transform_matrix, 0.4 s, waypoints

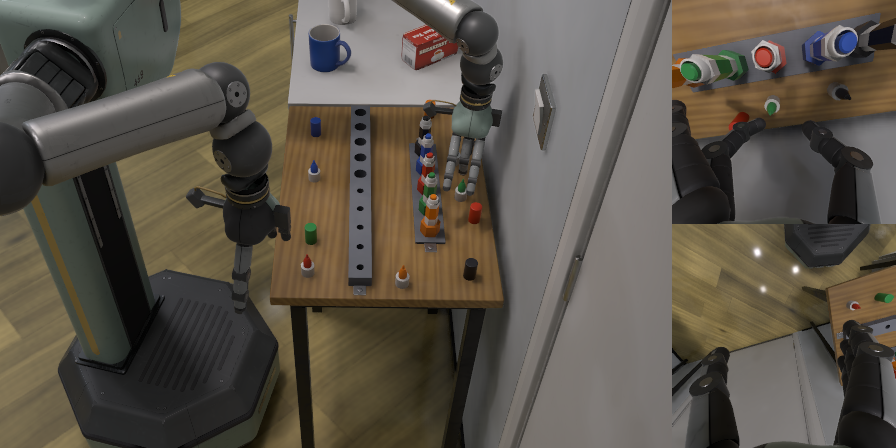R 418 -301 261, 0 0 -100, 0 100 0, 126, tips 0 -75 145, 23 74 147, 0 74 147, -23 74 147. L 680 207 92, -1 0 -100, 1 100 0, 42, tips 0 30 145, 23 -102 129, 0 -29 147, -23 -102 129. Base. Camera 735 -1008 1156, -18 66 -73, 97 25 -1
right matrix: -1.000 0.000 -0.002 0.418 0.000 1.000 0.000 -0.301 0.002 0.000 -1.000 0.261; gripper: 0.126; thumb: 0.000 -0.075 0.145; index: 0.023 0.074 0.147; middle: 0.000 0.074 0.147; ring: -0.023 0.074 0.147
left matrix: -1.000 0.009 -0.008 0.680 0.009 1.000 0.001 0.207 0.008 0.001 -1.000 0.092; gripper: 0.042; thumb: 0.000 0.030 0.145; index: 0.023 -0.102 0.129; middle: 0.000 -0.029 0.147; ring: -0.023 -0.102 0.129
base: 0.000 0.000 0.000

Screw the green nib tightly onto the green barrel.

right matrix: -1.000 0.001 -0.001 0.418 0.001 1.000 0.000 -0.301 0.001 0.000 -1.000 0.261
left matrix: -1.000 -0.007 -0.010 0.683 -0.007 1.000 0.002 0.188 0.010 0.002 -1.000 0.080; thumb: 0.000 0.031 0.145; middle: 0.000 -0.029 0.146
